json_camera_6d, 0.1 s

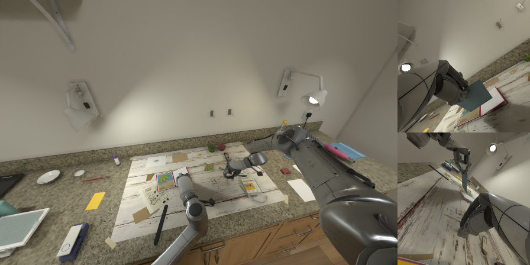R 184 288 842, -33 80 50, -94 -28 -17, 0, tips 19 46 122, 20 58 123, 7 48 70, -11 45 61. L -84 261 714, -30 26 92, 30 94 -17, 0, tips 17 -43 134, 26 -57 135, 6 -56 134, -11 -47 60. Camera 1625, 0 -85 -53
{"right": {"position": [0.184, 0.288, 0.842], "rotation": [-0.002, 0.529, -0.849, -0.945, -0.279, -0.172], "gripper": 0.000, "thumb": [0.019, 0.046, 0.122], "index": [0.020, 0.058, 0.123], "middle": [0.007, 0.048, 0.070], "ring": [-0.011, 0.045, 0.061]}, "left": {"position": [-0.084, 0.261, 0.714], "rotation": [0.908, -0.222, 0.356, 0.296, 0.940, -0.170], "gripper": 0.000, "thumb": [0.017, -0.043, 0.134], "index": [0.026, -0.057, 0.135], "middle": [0.006, -0.056, 0.134], "ring": [-0.011, -0.047, 0.060]}}

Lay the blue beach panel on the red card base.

{"right": {"position": [0.184, 0.289, 0.842], "rotation": [-0.002, 0.528, -0.849, -0.944, -0.280, -0.172], "gripper": 0.000, "thumb": [0.019, 0.049, 0.120], "index": [0.021, 0.055, 0.121], "middle": [0.007, 0.048, 0.070], "ring": [-0.011, 0.045, 0.061]}, "left": {"position": [-0.098, 0.234, 0.760], "rotation": [0.905, -0.226, 0.360, 0.303, 0.937, -0.175], "gripper": 0.000, "thumb": [0.015, -0.048, 0.132], "index": [0.025, -0.053, 0.134], "middle": [0.006, -0.053, 0.133], "ring": [-0.011, -0.047, 0.060]}}
